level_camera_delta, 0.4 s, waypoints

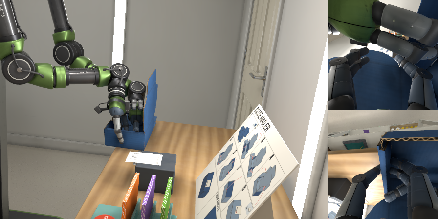R -110 467 1220, 21 97 -16, 11 14 98, 6, tips 0 -2 145, 12 22 145, -12 20 145. L -61 393 1236, 8 -13 -99, 5 99 -13, 58, tips 0 36 145, 12 -40 146, -12 -40 147. Base. Camera 503, 3 27 96, 100 -9 0

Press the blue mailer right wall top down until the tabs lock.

R501500501500500500494t500506497m500497499 L499503503502500501538t500537496i500500500m500500500
